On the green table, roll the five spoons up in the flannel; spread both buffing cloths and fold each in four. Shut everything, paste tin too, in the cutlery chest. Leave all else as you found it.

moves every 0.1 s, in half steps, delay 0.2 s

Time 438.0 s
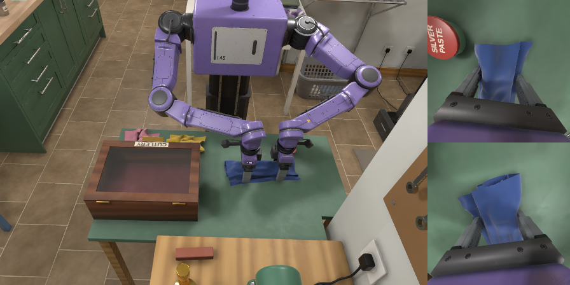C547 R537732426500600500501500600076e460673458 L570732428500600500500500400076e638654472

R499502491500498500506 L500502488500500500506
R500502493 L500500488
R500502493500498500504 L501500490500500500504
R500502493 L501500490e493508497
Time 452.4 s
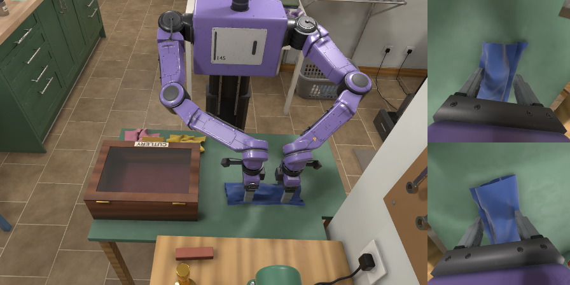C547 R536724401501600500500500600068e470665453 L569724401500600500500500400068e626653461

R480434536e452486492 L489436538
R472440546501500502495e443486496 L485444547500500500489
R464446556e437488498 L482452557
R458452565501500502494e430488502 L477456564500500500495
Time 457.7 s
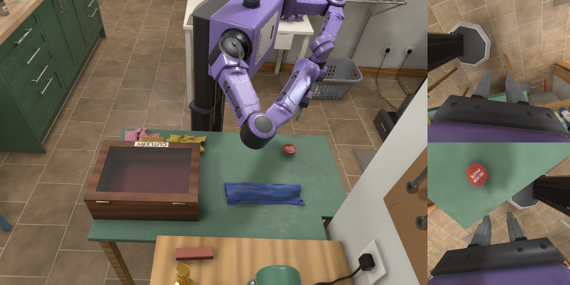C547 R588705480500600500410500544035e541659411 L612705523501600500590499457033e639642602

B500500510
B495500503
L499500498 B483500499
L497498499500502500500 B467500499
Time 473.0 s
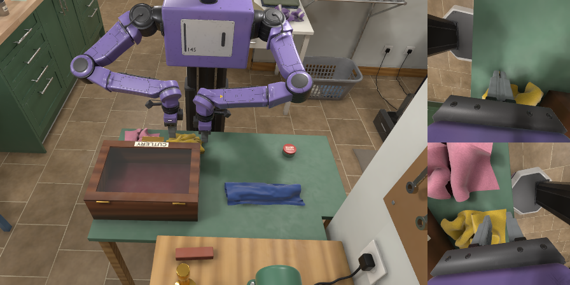C547 R463729473500600500500500600033e383667495 L497732466500600500500500400002e579659466

hold
R500508500
hold
hold
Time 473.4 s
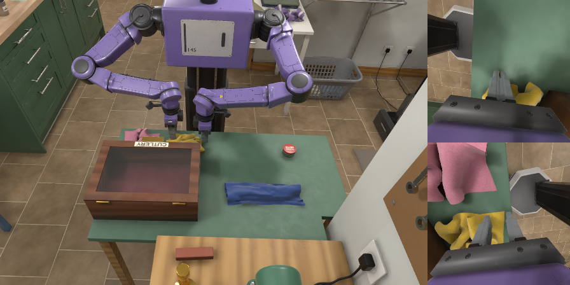C547 R463731474500600500500500600033e383669496 L497732466500600500500500400002e579659466

hold
R501496497
R500494496
R499492491
R500494488
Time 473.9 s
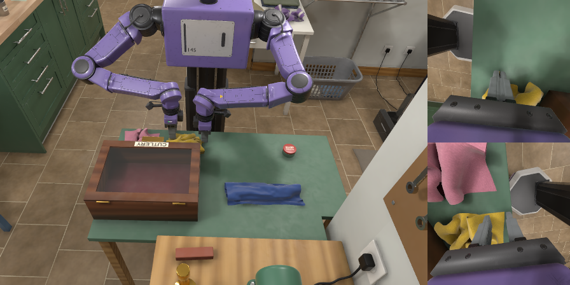C547 R463731474500600500500500600033e383669496 L497732466500600500500500400002e579659466

R500498488
R501502490
R500504493
hold
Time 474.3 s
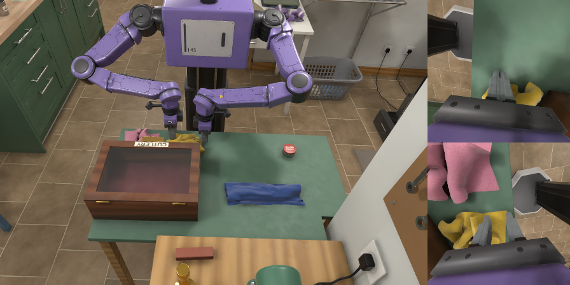C547 R463730472500600500500500600033e383668495 L497732466500600500500500400002e579659466

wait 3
R500502500
R500504500
R500506500
R499508498
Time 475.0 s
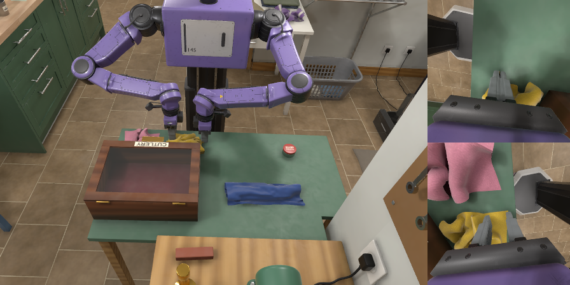C547 R463731472500600500500500600033e383669495 L497732466500600500500500400002e579659466

R499508498
R499508498
R500508500
R500506500501500502496
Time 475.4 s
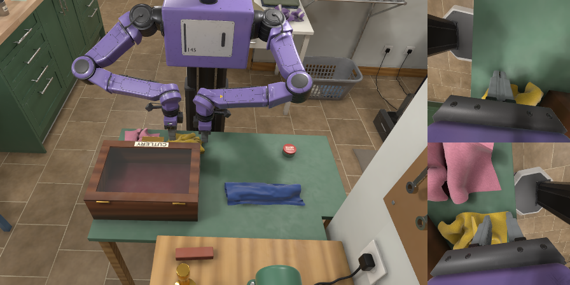C547 R463732472500600500500500600033e383669495 L497732466500600500500500400002e579659466

R499506498
R499506498503500501494
R501506497
R501506497502500499497
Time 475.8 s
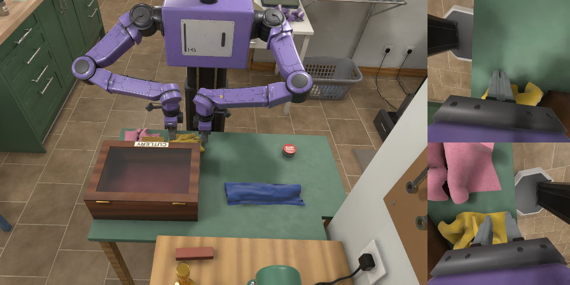C547 R463732472499600499500501600023e383669495 L497732466500600500500500400002e579659466

R500504496
R500506496502500499495
hold
R500506496502500499497
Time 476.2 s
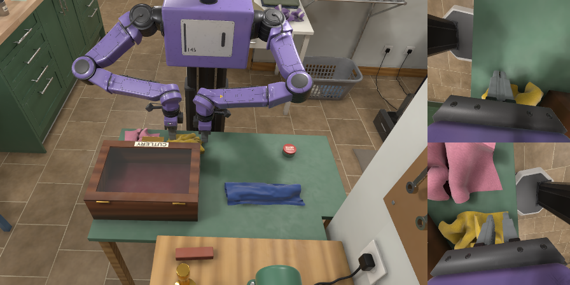C547 R463732471500600499500501600015e383669495 L497732466500600500500500400002e579659466

hold
R500504496502500499497
hold
R500506496503500501495
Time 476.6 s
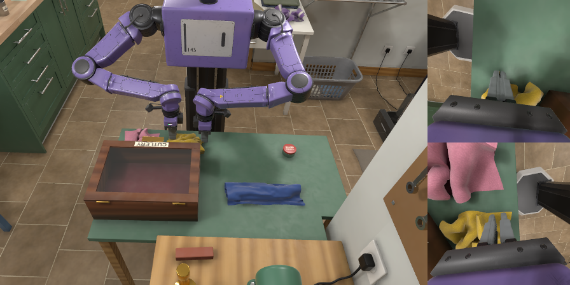C547 R463732471500600499499501600009e383669495 L497732466500600500500500400002e579659466

hold
R498506497
hold
hold
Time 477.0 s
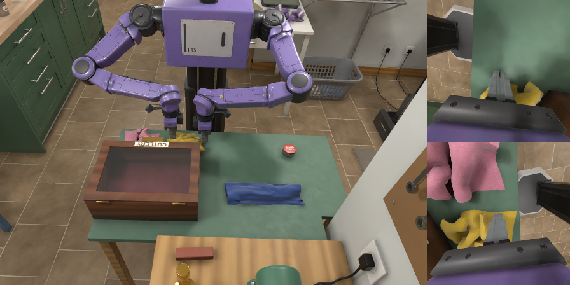C547 R463732470500600500499500600000e384669494 L497732466500600500500500400002e579659466

hold
R496496498500496500500 L502502496502498503500
R494486499500490500507 L502500496502498506500
R493478500500482500500 L505498497502498511500
R494472502500474500505 L503496498500500512500
R493476504500464500500 L504494500500500512500
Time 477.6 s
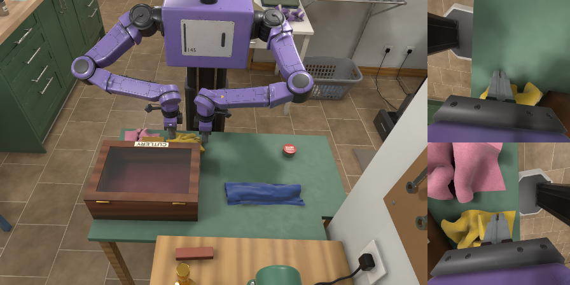C547 R463730470500600500495500600004e383667494 L497732466497600500501500400002e581659467

R494482506500458500500
R492488505500454500500e492496510 L504496500500500507500
R492492505500454500506
R493492504500454500500 L503498501500500504500
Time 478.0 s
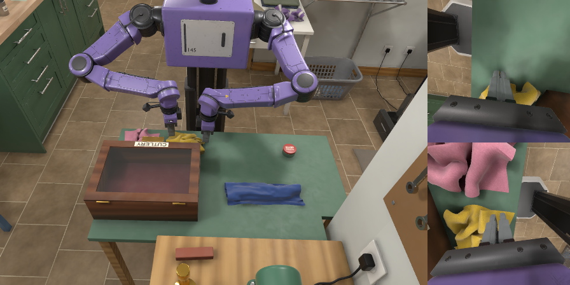C547 R462727471500600500475500597008e382665494 L498731466492600500501500400002e585660468

R496494505500454500503 L503498501500500504500
R496494505500452500500 L503498501500500504500
R496496505500452500503 L502498499499500506500
R496498505500452500500e496498505 L500500500499500506500
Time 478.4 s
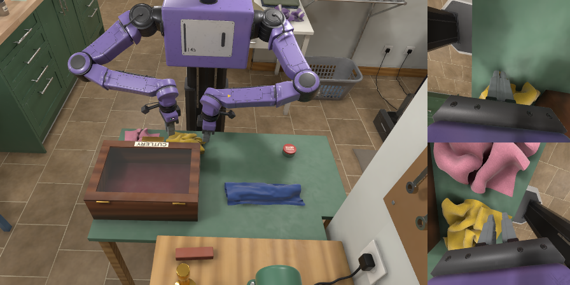C547 R461726472500600500451500587017e381665496 L498730466489599501501501400002e587660469

R499500506500454500500
R499500506500454500500
R500500504500454500505 L500500500501500502500
R502500503500452500500e501504502
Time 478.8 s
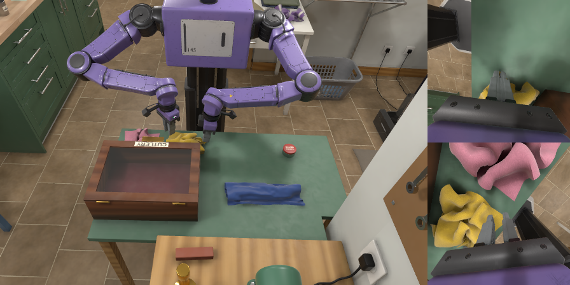C547 R460725472500600500430500572020e380664496 L498730466487599500501500400002e588660470

R504500502500452500500
R505502504500452500500 L500500500
R507502503500454500505
R507502503500454500500e504508500
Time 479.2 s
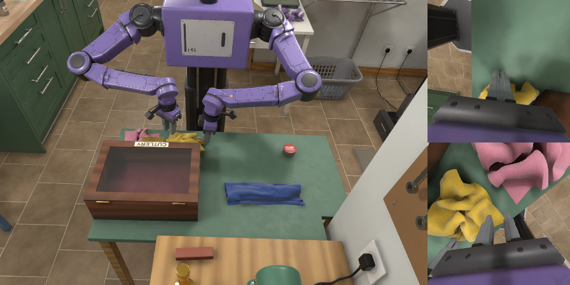C547 R461725473500600500414500551025e380665496 L498730466487599500501501400002e588660470

R508504502500454500500
R509504504500454500500
R510506505500454500503
R513508506500456500500
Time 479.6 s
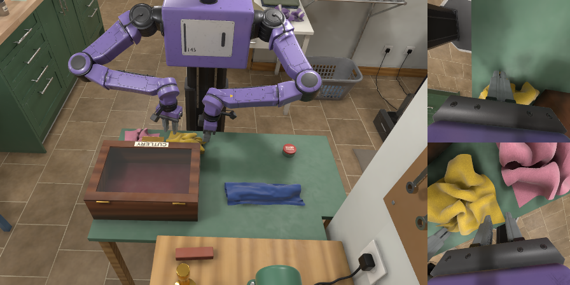C547 R462726473500600500404500527030e381666496 L498730466487599501501501400002e588660470

R515512505500462500500
R515518505500470500500
R514520503500478500500e512518500
hold
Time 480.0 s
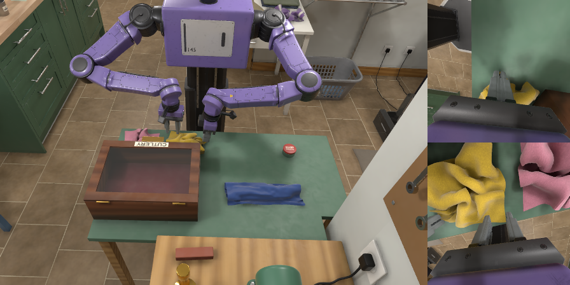C547 R464728474500600500400500506033e383667494 L498730466487599500501501400002e588660470

R507508503
hold
hold
hold
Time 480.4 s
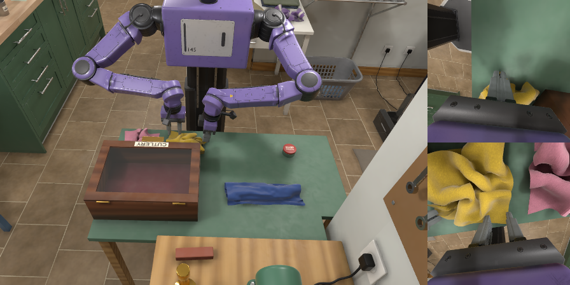C547 R465729475500600500400500500033e384669494 L498730466487599501501501400002e588660470

R501500502500504500500
R500502504500510500500
R501502509500516500500
R502502511500520500500
R502502511500520500500
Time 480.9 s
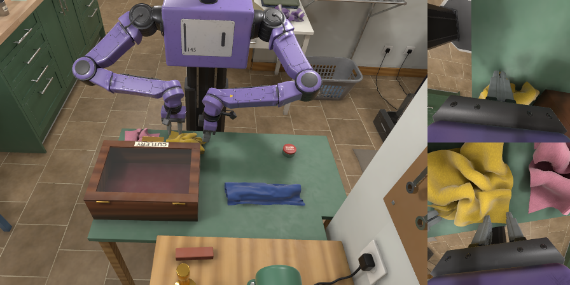C547 R465730475500600500400500504033e384669494 L498730466487599501501501400002e588660470

R501502509500518500500
hold
hold
hold
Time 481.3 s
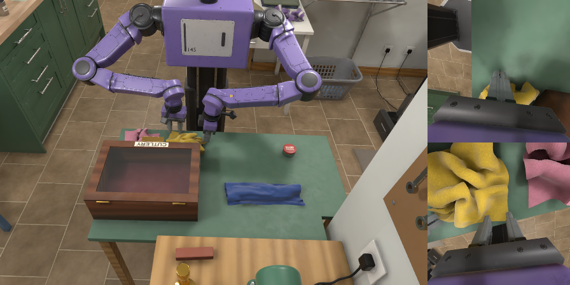C547 R466730476500600500401500514033e384669495 L498730466487599501501501400002e588660470

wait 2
R500502500
R500504500
R500506500
R500506500
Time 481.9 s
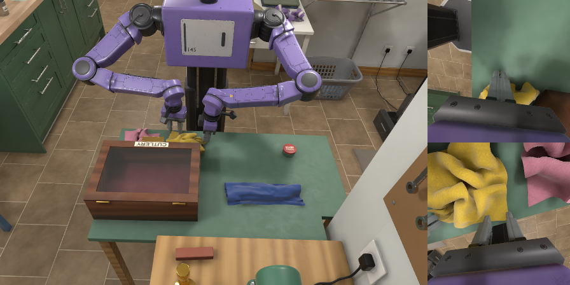C547 R466730477500600500401500515033e384669495 L498730466487599501501501400002e588660470

R500508500
hold
R500506500
R500506500500500500496
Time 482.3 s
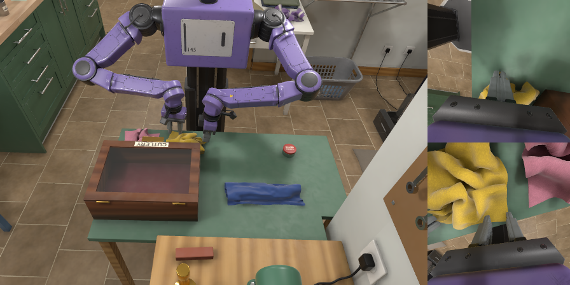C547 R466731477500600500401500515033e384669495 L498730466487599501501501400002e588660470

R502506499
R502508499
R502506499
hold
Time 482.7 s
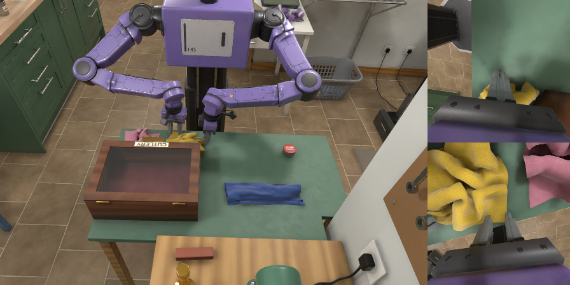C547 R466732477500600500401500515029e384669495 L498730466487599500501501400002e588660470

R500504500
R500504500502500499495
hold
R503504501
hold
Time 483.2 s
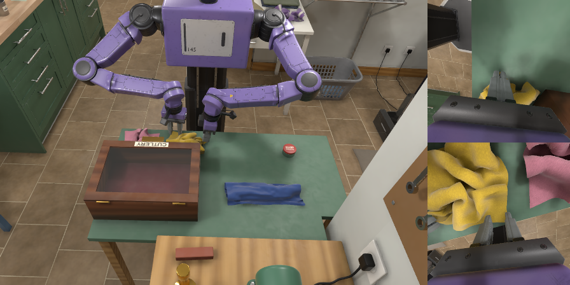C547 R466732476500600500401500515024e384669495 L498730466487599500501501400002e588660470

R503504501500500500495
hold
R502504499500500500496
R503504501
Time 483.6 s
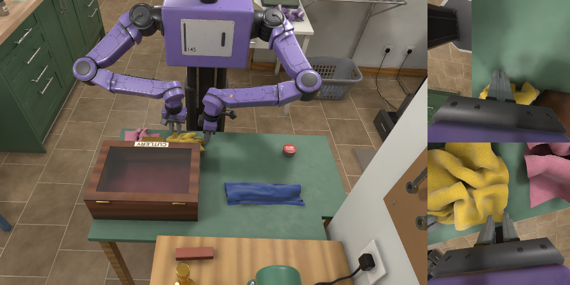C547 R466732477500600500401500515020e384669495 L498730466487599500501501400002e588660470

R504504500500500500495
hold
R504506500500500500497
hold
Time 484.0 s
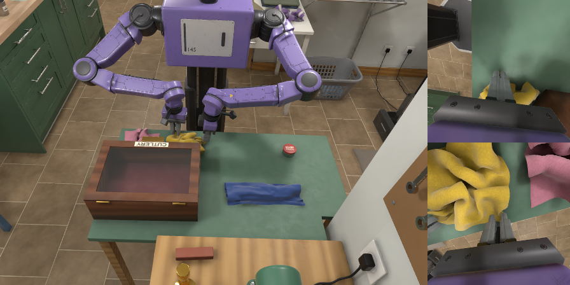C547 R466732476500600500401500515012e385669494 L498730466487599500501501400002e588660470

R502504499502500499495
R502504499502500499495
R502504499502500499495
hold
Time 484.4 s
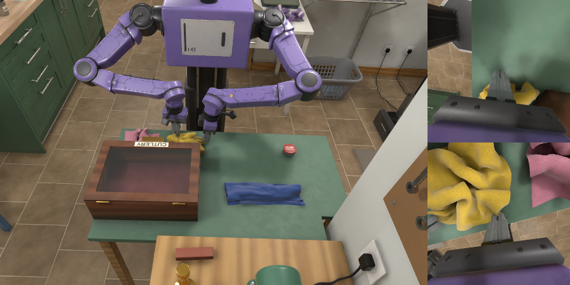C547 R467732476500600500401500515003e385670494 L498730466487599500501501400002e588660470

R502506499
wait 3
R502492496500500500500 L504490500499500498500
R503478493498498501500 L508480497498500494500e500492496
R504458488497496502500 L514464496495500489500
R505438485496492500500 L518450495495500484500
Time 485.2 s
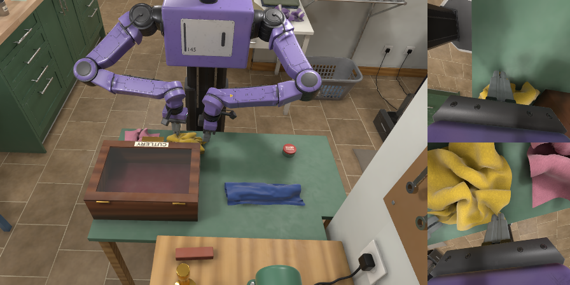C547 R467731476501600500401501515002e385669493 L499730466487599500500500400002e588659470

R507426481496492500500e504472473 L524438497494500483500
R509420480494490502500e507470470 L528432496495500482500
R513418480492492503500e512472466 L530430495493500485500
R517416478489492502500 L531428492489500490500
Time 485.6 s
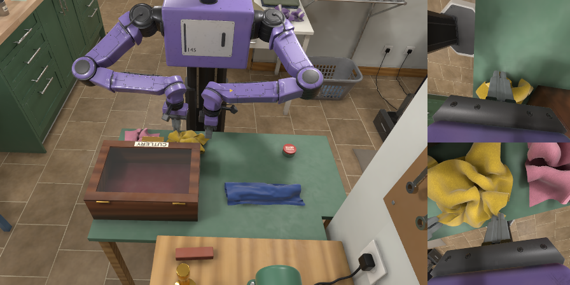C547 R468722474500600498401501511002e385665490 L502722465495600497500497400002e588653467

R522416479487492501500 L532428491486500497500e525448503
R525416479487492501500 L534426490485500498500e533450507
R528418480485492502500 L537426491486500500500e535456513
R532418480485492502500 L538424490486500500500e537454517
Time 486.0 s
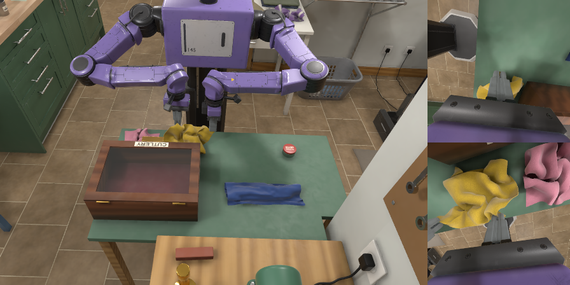C547 R471709470500600492400500507002e388660483 L506710464499600491500491400002e591644467

R534420479484492501500 L540426489486500500500e539456520
R537422476486492500500 L542428488486500500500
R537424476486494500500 L542430488486500500500
R538424474486496500500e541448460 L542430485485500498500
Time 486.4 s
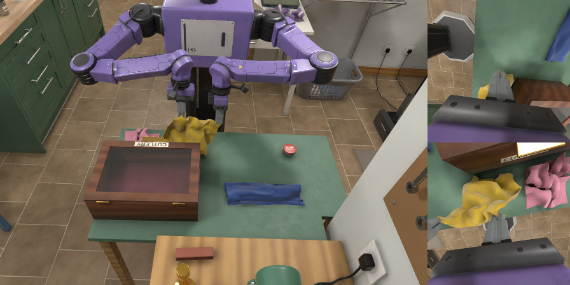C547 R475696467500599483400500502002e393652476 L512698462499599483500483401002e598637470

R538426471484498501500e542446461 L544432484485500498500
R542428469484500501500e550448463 L546432480485500498500
R543430468484500501500 L548434479486500500500
R548430467484500501500 L550434475486498500500
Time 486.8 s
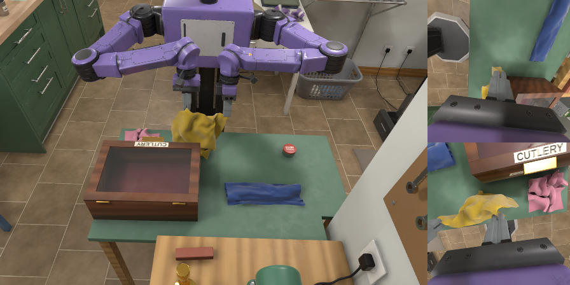C547 R481684463500597475400500500002e400644470 L519687460500597475500475403002e604630475

R550432466484498501500 L552438474486498500500e546484546
R551434465486498500500 L554438473485500498500
R548440464486500500500 L550442475486500500500
R545446467487500499500e547466484 L548448474486500500500
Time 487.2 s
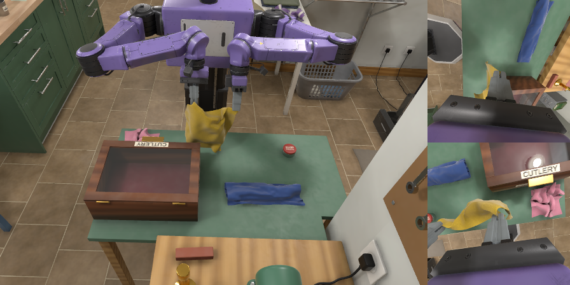C547 R489673457499595467400499500002e408635465 L527677456500595467501467405002e612627482

R537456472488500500500e542476488 L538458478
R529466479490500499500e532484491 L530468483492500498500
R517478486e518488495 L519480488494500499500
L508490495
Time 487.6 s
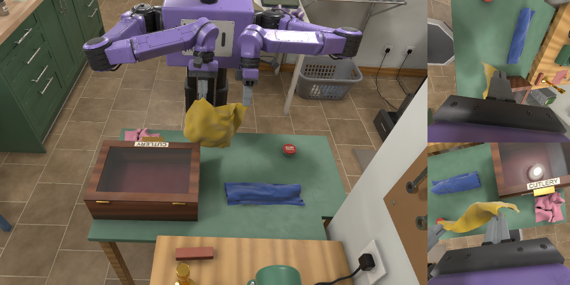C547 R496665452499592461400499500002e415630463 L535669452500592461501461408002e617626489

hold
hold
R500500500
hold
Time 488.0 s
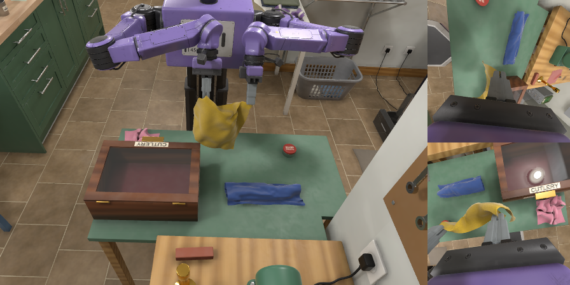C547 R497663451500591459400500501002e416629463 L536667451500591459500459409002e618626490

hold
hold
hold
hold
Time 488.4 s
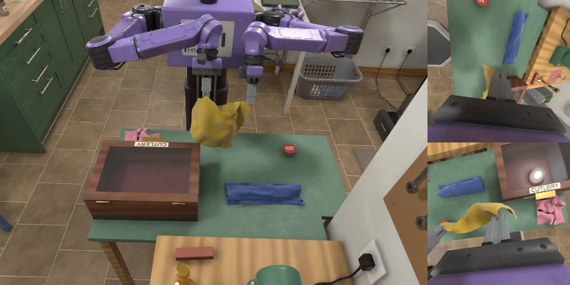C547 R498663451500591459400500500002e416629463 L536667451500591459500459409002e618626490

hold
hold
hold
hold
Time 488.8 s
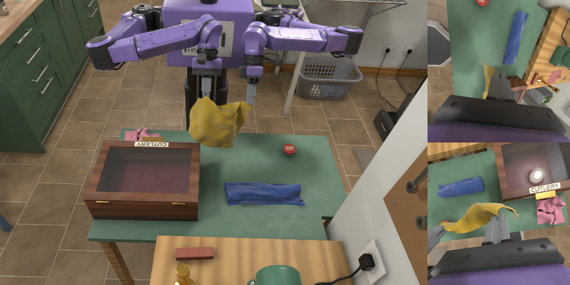C547 R498663451500591459400500500002e416629463 L536667451500591459500459409002e618626490

hold
hold
hold
hold
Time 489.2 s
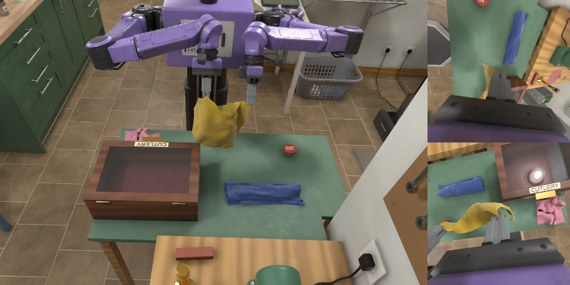C547 R498663451500591459400500500002e416629463 L536667451500591459500459409002e618626490

hold
hold
hold
hold
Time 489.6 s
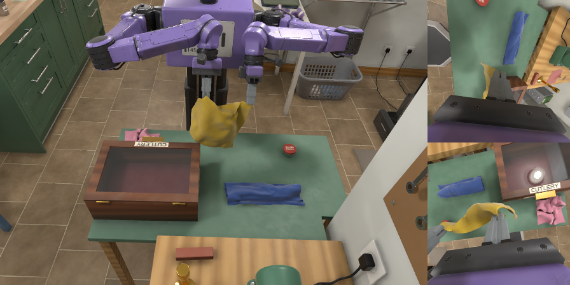C547 R498663451500591459400500500002e416629463 L536667451500591459500459409002e618626490

hold
hold
hold
hold
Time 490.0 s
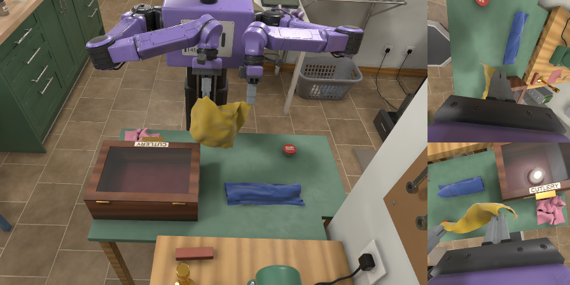C547 R498663451500591459400500500002e416629463 L536667451500591459500459409002e618626490

hold
hold
hold
hold
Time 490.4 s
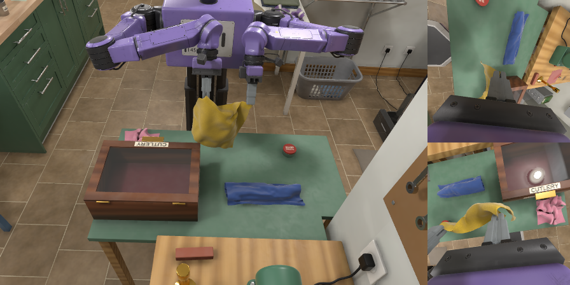C547 R498663451500591459400500500002e416629463 L536667451500591459500459409002e618626490

hold
hold
hold
hold
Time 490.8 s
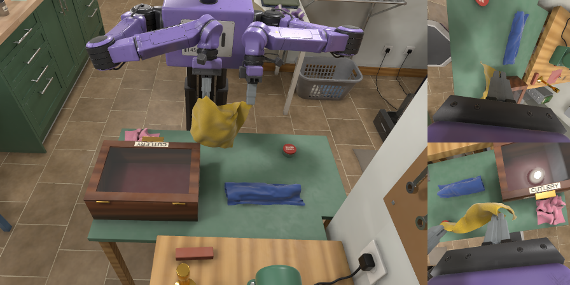C547 R498663451500591459400500500002e416629463 L536667451500591459500459409002e618626490

R507500496 L510500496
R516502492 L520502490
R528504484 L536502482
R538504478497498499500 L550504475498500501500
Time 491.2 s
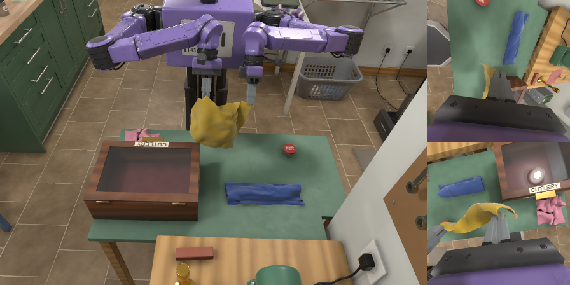C547 R498663451500591459400500500002e417629462 L537667451500591459500459409002e619626491

R547504473 L561504469
R550504471 L565506468497500499500
R552506469e548518490 L567504467
R552506469497500499500e554520492 L567506467497500499500
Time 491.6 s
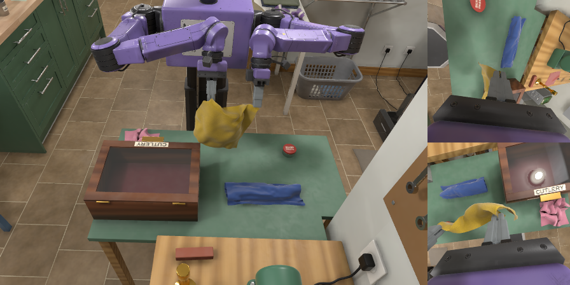C547 R504663447500591459400500500002e423630461 L544668447500591459501459409002e624629499

R552506469 L566504465
R550506471 L566506465497500499500
R549504473497498499500 L562504467497500499500
R543504475 L557504471
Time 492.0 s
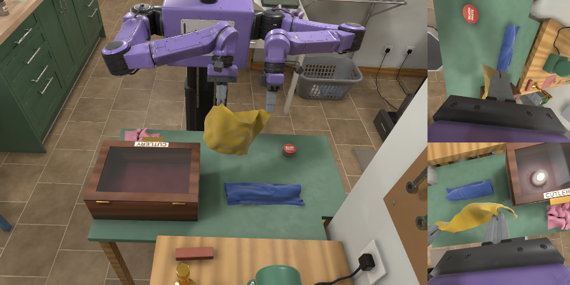C547 R512664442500591458400499500002e431633460 L555669442500591458500458409002e627631507

R535504480497498499500 L545502478497500499500
R525502484 L534502483
R516502492 L521502489
hold
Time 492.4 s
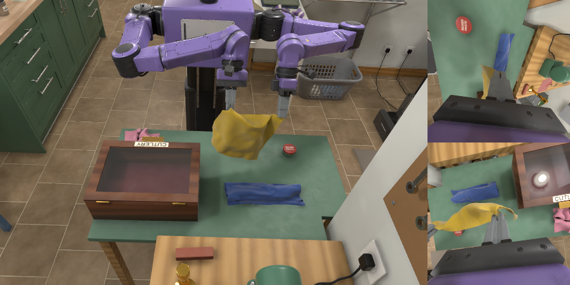C547 R519665439500590457400499499002e437634460 L564670437500590457500457410002e629632513

L503500498
hold
hold
hold
